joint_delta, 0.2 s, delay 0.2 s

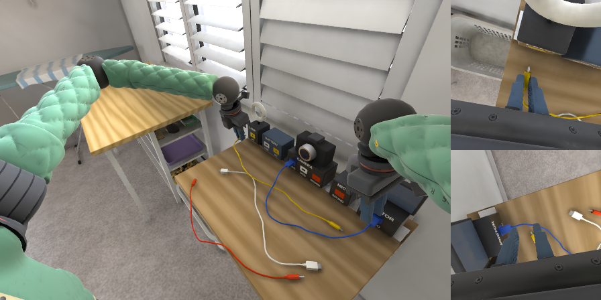R joints 112 17 -112 92 -76 84 -32, 794 36 134, 4 -20 -98, -98 -21 0, 25. L joints 118 79 -122 118 82 -77 60, 664 508 65, 19 7 -98, 35 -94 0, 9. Torso joints 537. Camera 459 -151 575, 16 76 -64, 95 -29 -12

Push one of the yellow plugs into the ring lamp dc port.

R500500500501500500500500 L485492499484497522464491
